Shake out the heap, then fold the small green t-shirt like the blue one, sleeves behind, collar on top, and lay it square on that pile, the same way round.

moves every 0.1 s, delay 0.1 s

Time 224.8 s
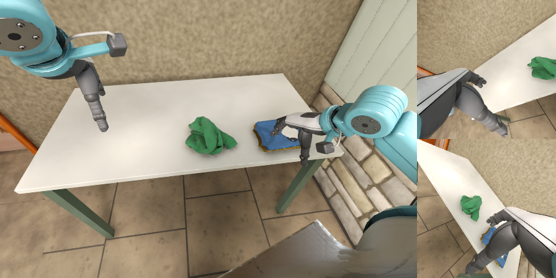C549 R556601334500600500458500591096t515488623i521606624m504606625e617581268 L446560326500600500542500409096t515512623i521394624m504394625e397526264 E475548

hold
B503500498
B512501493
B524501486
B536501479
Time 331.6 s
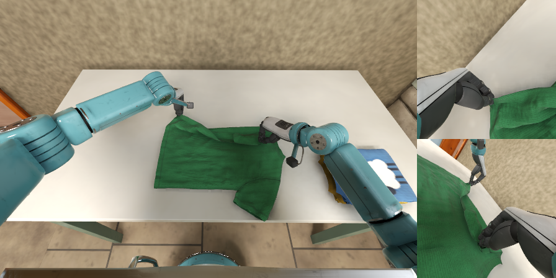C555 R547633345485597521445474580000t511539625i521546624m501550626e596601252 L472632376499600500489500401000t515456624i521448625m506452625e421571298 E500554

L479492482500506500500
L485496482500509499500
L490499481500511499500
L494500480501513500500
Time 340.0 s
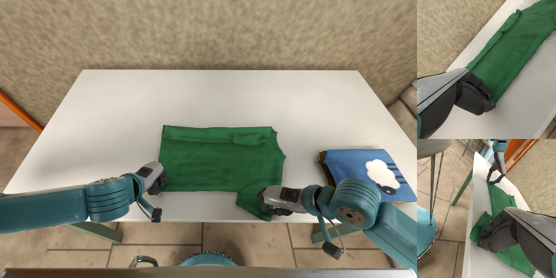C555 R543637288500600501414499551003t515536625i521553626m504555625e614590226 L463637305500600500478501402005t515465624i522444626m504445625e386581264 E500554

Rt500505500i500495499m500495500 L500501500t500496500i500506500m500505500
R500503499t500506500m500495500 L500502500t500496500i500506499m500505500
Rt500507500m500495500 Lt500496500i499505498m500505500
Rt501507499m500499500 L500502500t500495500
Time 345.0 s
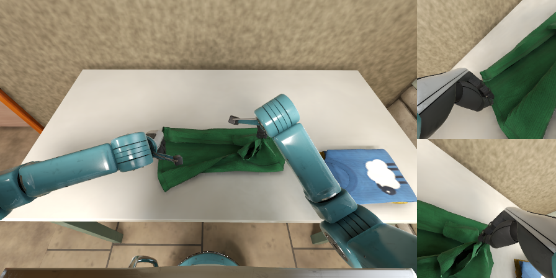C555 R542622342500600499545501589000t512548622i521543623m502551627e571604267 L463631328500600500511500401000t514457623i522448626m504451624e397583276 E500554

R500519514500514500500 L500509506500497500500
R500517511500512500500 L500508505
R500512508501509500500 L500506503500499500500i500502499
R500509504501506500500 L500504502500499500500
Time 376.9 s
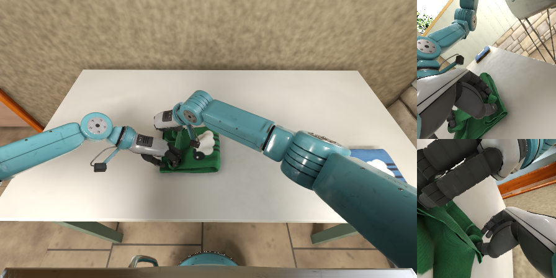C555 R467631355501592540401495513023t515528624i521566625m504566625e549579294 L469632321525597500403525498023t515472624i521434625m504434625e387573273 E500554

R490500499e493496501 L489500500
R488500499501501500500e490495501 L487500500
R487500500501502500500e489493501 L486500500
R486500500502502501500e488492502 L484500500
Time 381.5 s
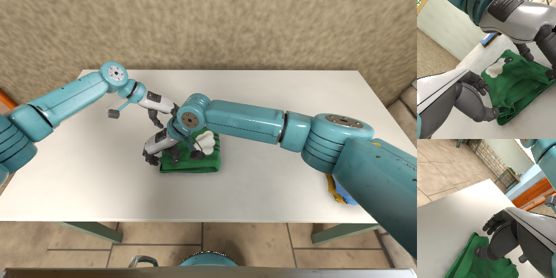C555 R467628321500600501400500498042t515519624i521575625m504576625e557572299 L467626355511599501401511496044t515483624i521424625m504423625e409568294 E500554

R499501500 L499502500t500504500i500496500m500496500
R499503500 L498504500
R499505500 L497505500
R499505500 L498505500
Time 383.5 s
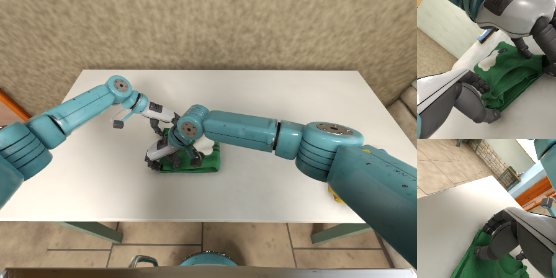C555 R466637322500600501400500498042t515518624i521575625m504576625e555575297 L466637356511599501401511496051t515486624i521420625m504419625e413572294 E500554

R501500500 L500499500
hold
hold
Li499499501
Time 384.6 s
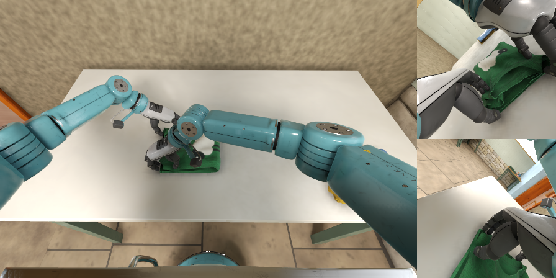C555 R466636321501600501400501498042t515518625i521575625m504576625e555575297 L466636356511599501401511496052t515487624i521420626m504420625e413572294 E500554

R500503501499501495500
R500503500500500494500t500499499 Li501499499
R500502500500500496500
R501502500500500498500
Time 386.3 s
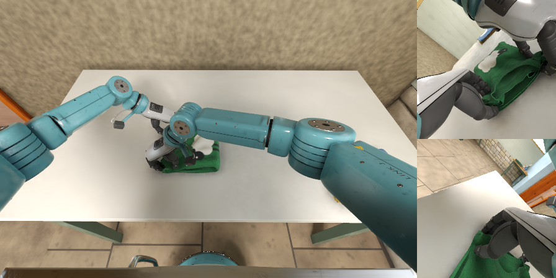C555 R466637322509600500400509498028t515520625i521563626m504564626e551573298 L466637356512599501401512496035t515478624i522426626m504430626e413573294 E500554

Ri500494500m500494500 Lt500496500i500507500m500506500
Ri500494500m500494500 Lt500496500i500508499m500506499
Ri500494500m500494500 Lt500496500i500508499m500506499
Ri500493500m500494500 Lt500495500i499503499m500506499
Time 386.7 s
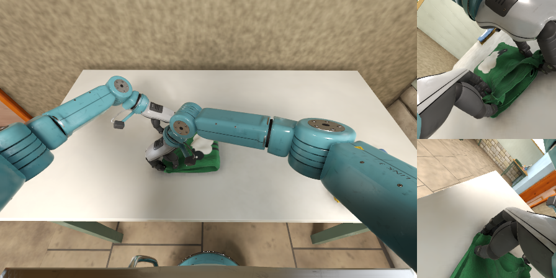C555 R466637322509600500400509498022t515520625i521557626m504558626e550573298 L467636356512599501401512496025t516474625i522431626m504435626e413573294 E500554

Ri500493499m500494499 Lt500495500m500505500
Ri500492498m500494499 Lt499495500m500505500
Rm500494499 Lt499495500i500501500m500505500
Rm500495500 Lt499494500m500506500
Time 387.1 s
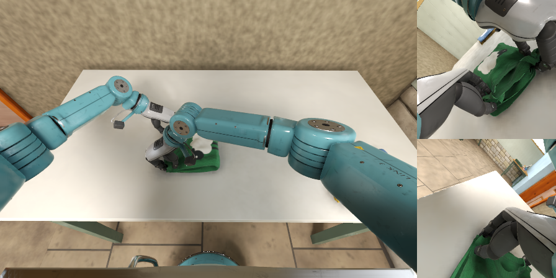C555 R466637322509600500400509498015t515520625i521549625m504551625e550573298 L467636356512599501401512496019t515470625i521432625m504440626e413573294 E500554

Rt501519497i499492497m500496498 Lt500494499m500507499
Rt503532491i498484492m501493495 L498504500t500493499m500507499
Rt504541485i497479488m501489493 Lt500493500m500502499
Rt505538485i497480488m501489494 L498504500t500494500
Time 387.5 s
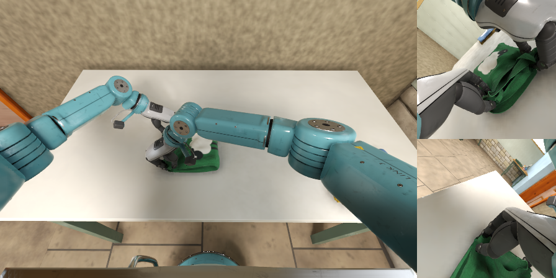C555 R466637322509600500400509498006t514525624i520545624m504548624e550573298 L466636356512599501401512496012t515465625i521432626m504444627e413573294 E500554

Lt500493500
Rm500489494 Lt499490499i500501500
Rt504537485m500488494 Lt499492499m501503499
Rt504538485 Lt501482493i500511497m501508497
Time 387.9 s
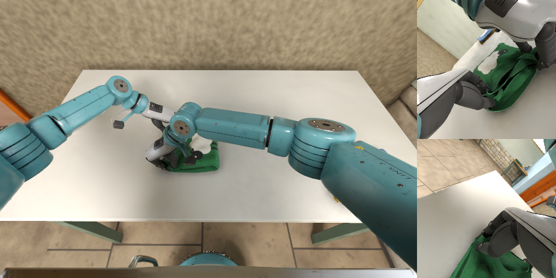C555 R466637322509600500400509498004t515527624i521544623m504547625e551573298 L466636356511599501401511496010t515461626i521431626m503442627e413573294 E500554

Lt503470486i499520494m501513494
Rm501488493 Lt504464480i499525491m501516492
L499503500i499521492
hold
L499504500
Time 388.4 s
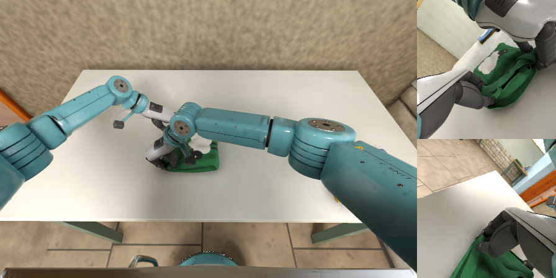C555 R466637322509600500400509498004t515527624i521545624m504547625e551573298 L466636356511599501401511495002t517456624i521436625m504442626e413573294 E500554

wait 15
R500499500 L499500500
R501493500 L500495500
R503487500500500502500 L502488500500501501500
R504481500t505538484 L504481500
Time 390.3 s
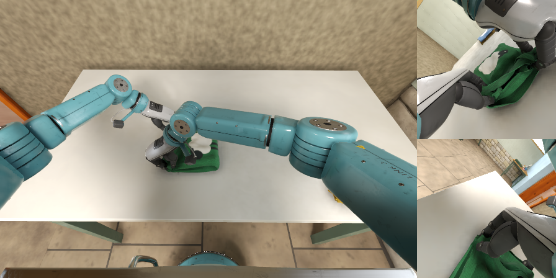C555 R467636321509600500400509498004t515527624i521545624m504547625e551573298 L466635356511599501401511496002t517456624i521436625m504442626e412572294 E500554

R507475500500499502500 L506475500500500501500
R508472500 L508472501
R511471501499500502500 L511471500499500501500
R513472501 L514472500
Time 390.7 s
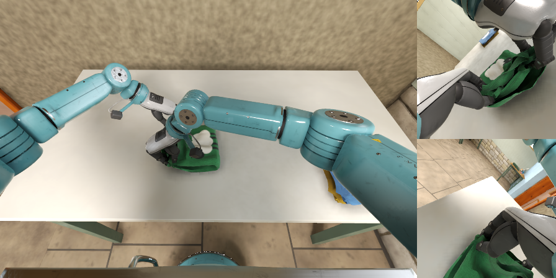C555 R469626321506600500400506497004t515528624i521545624m504547625e557569300 L469625356510600501401510496002t517456624i521436625m504442626e410568295 E500554

R514476500500500501500 L514477500
R512481500500500501500 L512481501
R509486501 L509486501500500501500
R507490501499500501500 L507491500e501492504
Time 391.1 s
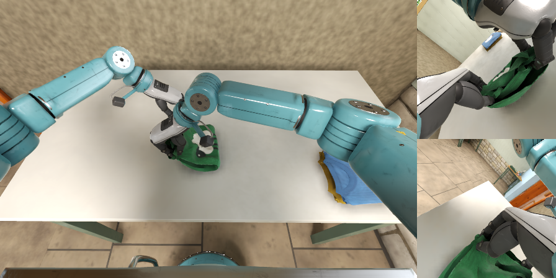C555 R475615322504600500400504498004t515528624i521545624m504547625e565566302 L474615356509600500400509496002t517456624i521436625m504442626e411564297 E500554

Re505495501 L504496500
R501499500
L500500500
hold
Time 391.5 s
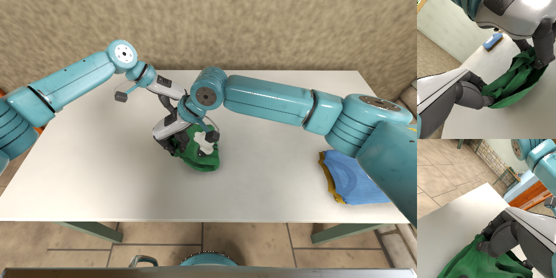C555 R476612322503600499400503498004t515528624i521545624m504547625e567564302 L476612356508600500400508496002t517456624i521436625m504442626e411562298 E500554

hold
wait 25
R501499500
R505497500 L504497500
R510494501 L510493501
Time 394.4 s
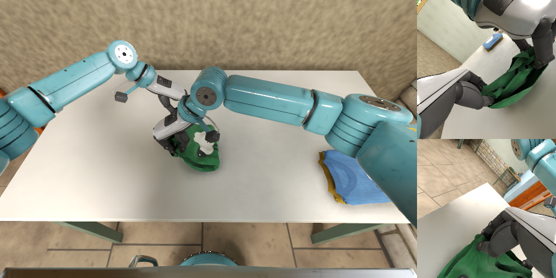C555 R477612322503600499400503498004t515528624i521545624m504547625e567564302 L476613356508600500400508496002t517456624i521436625m504442626e411562298 E500554

R515489501 L516488501
R519485502501500501500 L520485502
R522480501 L522479502
R525475501500500501500 L524475501
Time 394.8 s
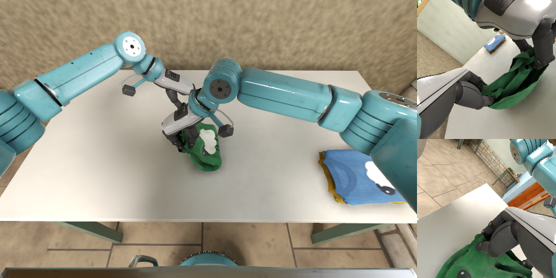C555 R484607322502600500400502498004t515528624i521545624m504547625e573562302 L484607356508600500400508496002t517456624i521436625m504442626e415560300 E500554

R523472500 L523472499501500501500
R519471499500500501500 L520471498
R516469498 L516468498
R514468497 L514467498
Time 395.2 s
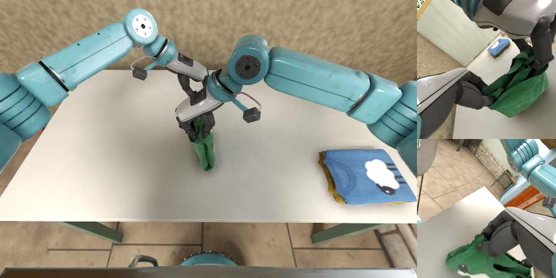C555 R493595322500600501400500498004t515528624i521546624m504547625e583557301 L493595356507600501400507496002t517456624i521436625m504442626e420555303 E500554

R511470497 L511470498e505483505
R508475497 L508475498e503484504
R505480498 L505481498
R503486499e502489501 L503486498
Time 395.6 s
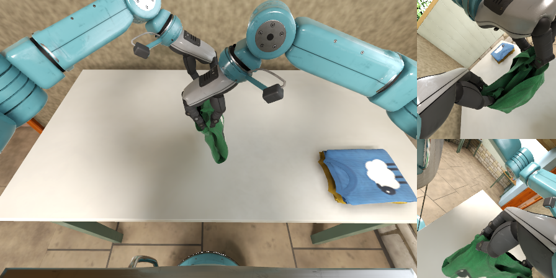C555 R498582321500600501400500498004t515528624i521546624m504547625e587551301 L497582355507600501400507496002t517456624i521436625m504442626e422547305 E500554

R501492499 L501492499
hold
hold
hold
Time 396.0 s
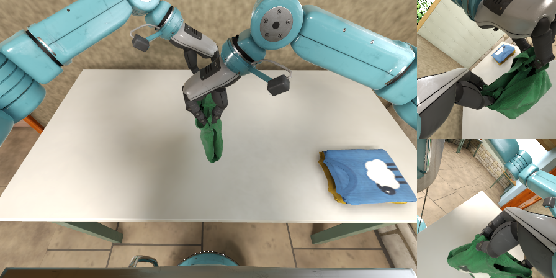C555 R498579321500600501400500498004t515528624i521546624m504547625e588548301 L498579355507600501400507496002t517456624i521436625m504442626e422545306 E500554

hold
hold
hold
hold
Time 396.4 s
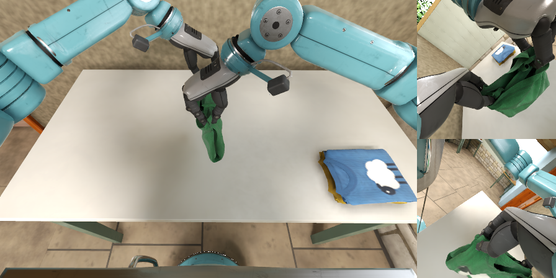C555 R498579321500600501400500498004t515528624i521546624m504547625e587548301 L498579355507600501400507496002t517456624i521436625m504442626e422545306 E500554

hold
hold
hold
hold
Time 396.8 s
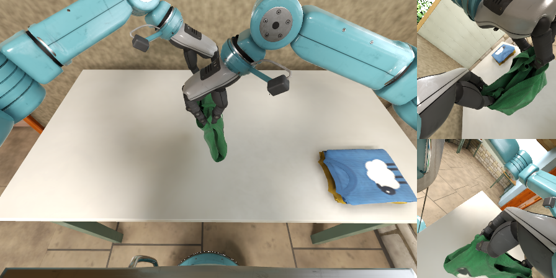C555 R498579321500600501400500498004t515528624i521546624m504547625e587548301 L498579355507600501400507496002t517456624i521436625m504442626e422545306 E500554

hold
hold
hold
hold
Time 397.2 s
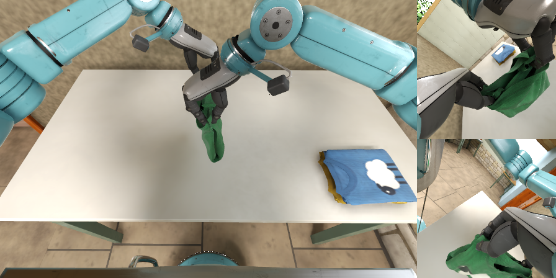C555 R498579321500600501400500498004t515528624i521546624m504547625e587548301 L498579355507600501400507496002t517456624i521436625m504442626e422545306 E500554

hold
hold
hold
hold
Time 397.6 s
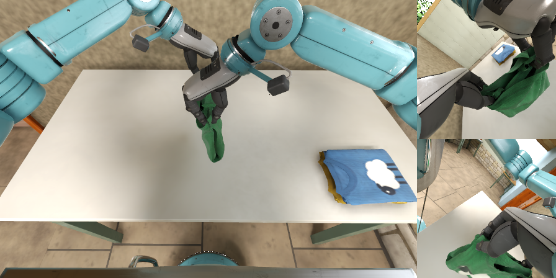C555 R498579321500600501400500498004t515528624i521546624m504547625e587548301 L498579355507600501400507496002t517456624i521436625m504442626e422545306 E500554

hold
B499495500
B498487500
B497477501
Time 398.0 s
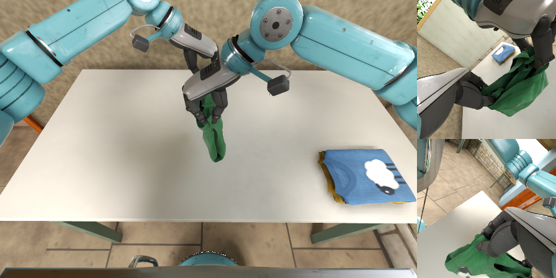C555 R498579321501600501400501498004t515528624i521546624m504547625e587548301 L498580355507600501400507496002t517456624i521436625m504442626e422545306 E500554

B495467501
B494458501
B493451501
B492445501
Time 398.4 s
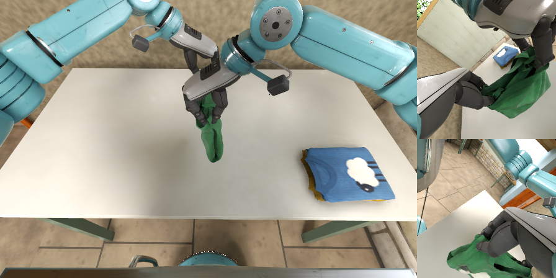C555 R498579321501600501400501498004t515528624i521546624m504547625e585548302 L498579355507600501400507496002t517456624i521436625m504442626e420545306 E500554

B491440501
R501500500 B491437502
B491436502
B491436501
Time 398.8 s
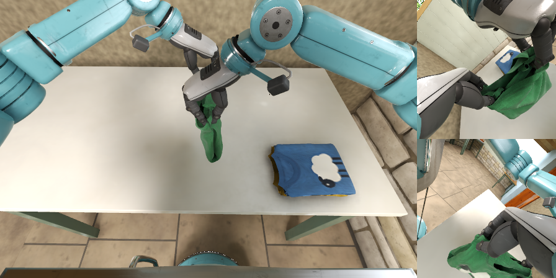C555 R498579321500600501400500498004t515528624i521546624m504547625e584548302 L498579355507600501400507496002t517456624i521436625m504442626e419545306 E500554

L500500500 B491437501
B491440502
B492444502
B493450501
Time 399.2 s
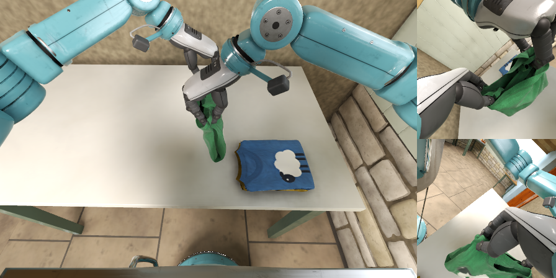C555 R498579321500600501400500498004t515528624i521546624m504547625e584548302 L498579355507600501400507496002t517456624i521436625m504442626e419545306 E500554

B494458501
B495466501
B496475500
B498485500
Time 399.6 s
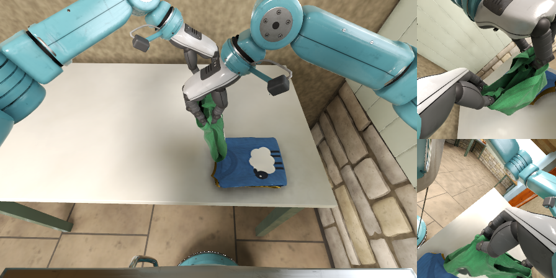C555 R498579321500600501400500498004t515528624i521546624m504547625e586548302 L498579355507600501400507496002t517456624i521436625m504442626e421545306 E500554

hold
hold
hold
hold
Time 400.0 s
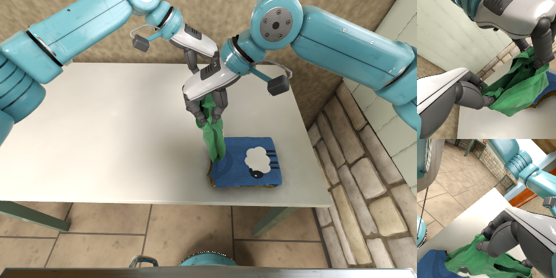C555 R498580321500600501400500498004t515528624i521546624m504547625e588548301 L498580355507600501400507496002t517456624i521436625m504442626e423545306 E500554

hold
hold
hold
hold
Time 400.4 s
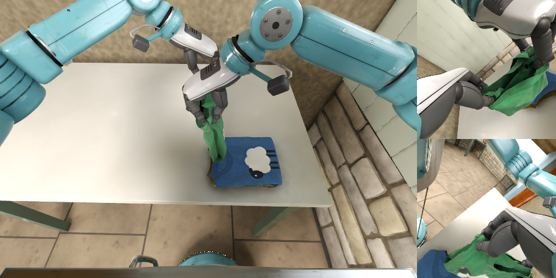C555 R498579321500600501400500498004t515528624i521546624m504547625e588548301 L498579355507600501400507496002t517456624i521436625m504442626e422545306 E500554

hold
hold
hold
hold
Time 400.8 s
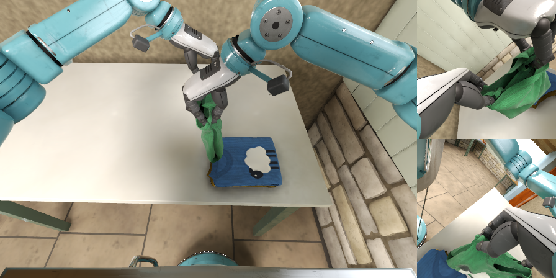C555 R498579321500600501400500498004t515528624i521546624m504547625e587548301 L498579355507600501400507496002t517456624i521436625m504442626e422545306 E500554

hold
hold
hold
hold
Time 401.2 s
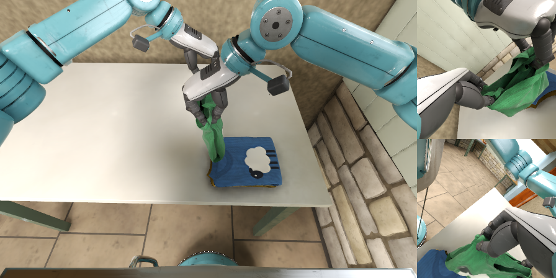C555 R498579321500600501400500498004t515528624i521546624m504547625e587548301 L498579355507600501400507496002t517456624i521436625m504442626e422545306 E500554

hold
R503499499 L503499499
R507497498 L507497498
R511496497 L512496497
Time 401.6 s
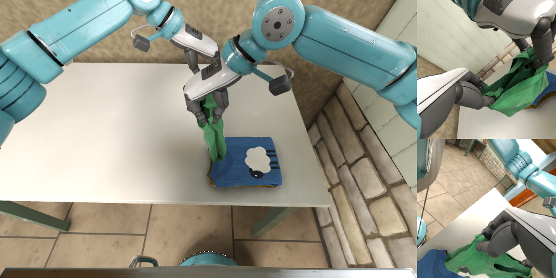C555 R499579320500600501400500498004t515528624i521546624m504547625e588548301 L499579354507600501400507496002t517456624i521436625m504442626e423545306 E500554

R515495497 L516495497
R519495496 L520494496
R522494495 L523494495500501500500
R523494494499501500500 L525495494
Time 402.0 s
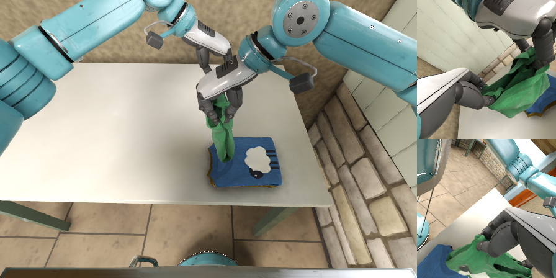C555 R506577319500600501400500498004t515528624i521546624m504547625e593548299 L506577353507600501400507496002t517456624i521436625m504442626e427544307 E500554

R523495494 L525495494
R523496494 L525496494
R523496494 L524496494
R524497494 L524497494
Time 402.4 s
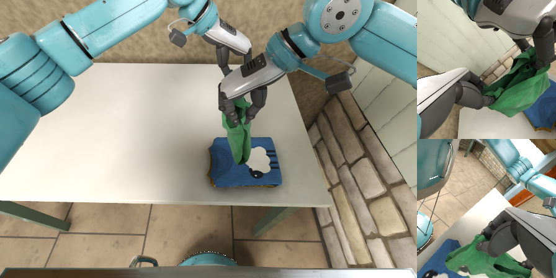C555 R516575316500600500400500499004t515528624i521546624m504547625e602548294 L517575350507600500400507497002t517456624i521436625m504442626e435543308 E500554

R524498494 L524498494e518494501
R524499493 L525499494500501500500e519494500
R524500493500501500500 L525499493
R526500493 L527500493
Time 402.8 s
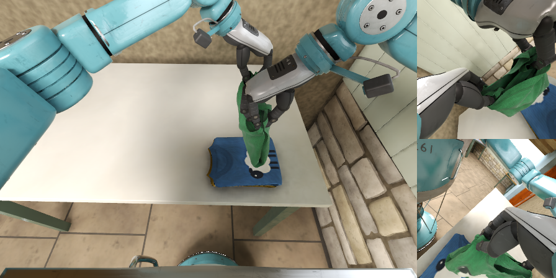C555 R527574313500600500400500499004t515528624i521546624m504547625e610547287 L528574347507600500400507498002t517456624i521436625m504442626e443541308 E500554

R529501493e521496477 L529500492e523493498
R530502492e521495476 L530502491e522488497
R528502491 L528502491e522487497
R524503493 L524503493e520493496
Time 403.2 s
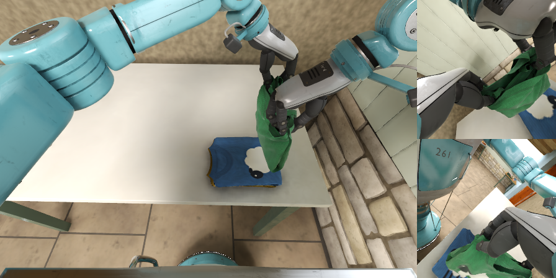C555 R539575310500600500400500500004t515528624i521546624m504547625e620546277 L540575344507600500400507498002t517456624i521436625m504442626e453538307 E500554

R520504495 L520504495
R514510496 L514509496
R508515498 L508515498
R503521499 L502521500
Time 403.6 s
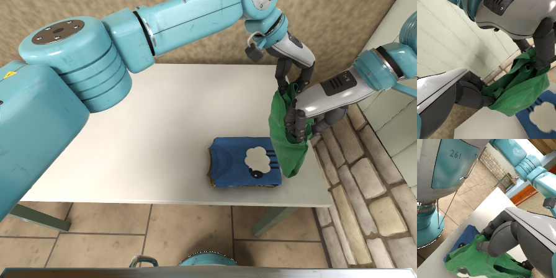C555 R547578308500600500400500500004t515528624i521546624m504547625e625546269 L548578341507600500400507498002t517456624i521436625m504442626e460537305 E500554

R498524499 L498524499
R491523500 L490523499
R483520500 L484521500
R480518499 L481519500
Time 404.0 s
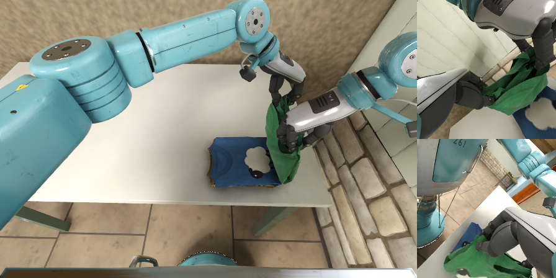C555 R544588307500600500400500500004t515528624i521546624m504547625e625550268 L545588341507600501400507498002t517456624i521436625m504442626e458542306 E500554

R480517500 L480517500
R481516500 L480516500
R480515500 L479515500
R480516500 L480516500
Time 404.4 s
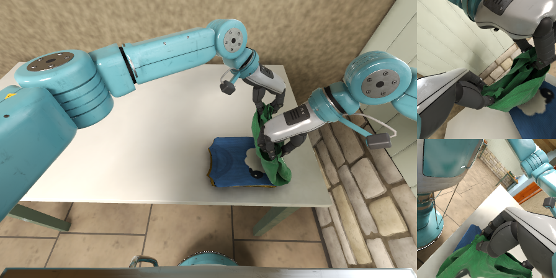C555 R536595307500600500400500500004t515528624i521546624m504547625e621554273 L537595341507600501400507498002t517456624i521436625m504442626e449547307 E500554

R481517500 L481517500
R483518500 L483518500
R484519500 L483519500
R484520500 L484520500
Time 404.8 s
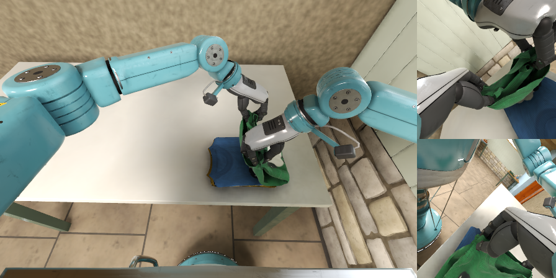C555 R528603307500600500400500500004t515528624i521546624m504547625e616559278 L529603341507600501400507498002t517456624i521436625m504442626e441552307 E500554

R485521499e489509507 L485521499
R485520499 L486521499
R486521500 L486521500
R487522500 L487522500e491509497
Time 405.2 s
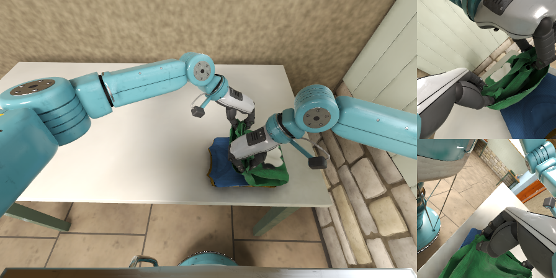C555 R521612307500600500400500500004t515528624i521546624m504547625e611564281 L522612341507600501400507498002t517456624i521436625m504442626e436557305 E500554

R488521500 L488521500
R490519499 L489519500
R492516500 L492516500
R494512500 L494512500
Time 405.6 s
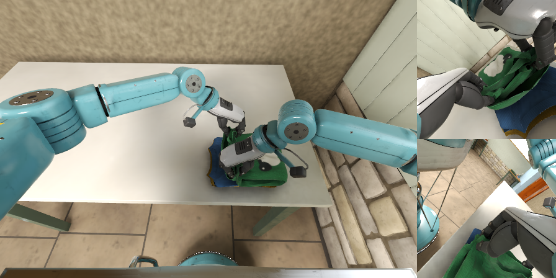C555 R516620307500600500400500500004t515528624i521546624m504547625e607569282 L517620341507600500400507498002t517456624i521436625m504442626e432562304 E500554

R497509500 L496509500
L498505500
R499501500
hold
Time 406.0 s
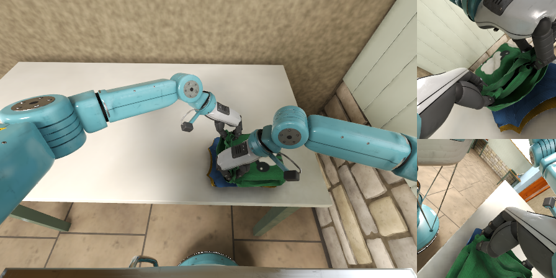C555 R515624307500600500400500500004t515528624i521546624m504547625e605571282 L516624341507600500400507498002t517456624i521436625m504442626e431564303 E500554

R500500500
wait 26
R498502500 L498502500
R496504500 L495503500
R494504500 L494504500
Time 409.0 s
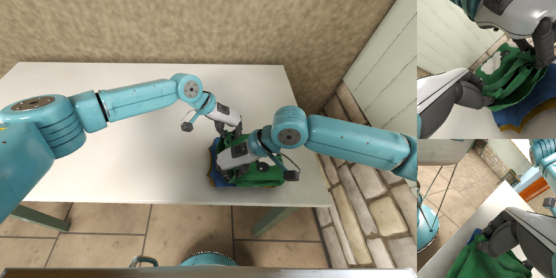C555 R515624307500600500400500500004t515528624i521546624m504547625e604572282 L516624341507600500400507498002t517456624i521436625m504442626e431564303 E500554

R495504500 L495504501
hold
R499501500 L499501500
hold
